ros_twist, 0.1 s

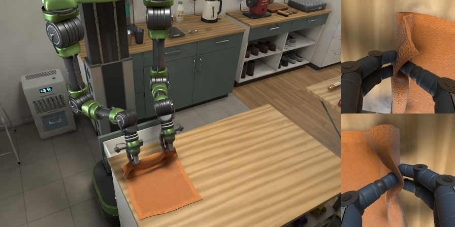R 439 -83 890, -11 0 -99, -99 0 11, 0, tips 0 -8 142, 12 8 143, -12 10 144. L 442 92 897, -11 0 -99, 99 -1 -11, 1, tips 0 9 142, 12 -9 143, -12 -9 144. Base. Camera 1314 -364 1901, -69 37 -62, 46 89 2

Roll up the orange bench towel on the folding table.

right_twist: {linear: {x: -0.077, y: 0.004, z: 0.007}, angular: {x: 0.00, y: -0.09, z: 0.00}}
right_gripper: {position: 0.000}
right_thumb: {thumb_x: 0.000, thumb_y: 0.000, thumb_z: 0.000}
right_index: {index_x: 0.000, index_y: 0.000, index_z: 0.000}
right_middle: {middle_x: 0.000, middle_y: 0.000, middle_z: 0.000}
left_twist: {linear: {x: -0.073, y: 0.007, z: 0.008}, angular: {x: 0.00, y: -0.10, z: 0.00}}
left_gripper: {position: 0.000}
left_thumb: {thumb_x: 0.000, thumb_y: 0.000, thumb_z: 0.000}
left_index: {index_x: 0.000, index_y: 0.000, index_z: 0.000}
left_middle: {middle_x: 0.000, middle_y: 0.000, middle_z: 0.000}
cmd_vel: {linear: {x: 0.000, y: 0.000}, angular: {z: 0.00}}
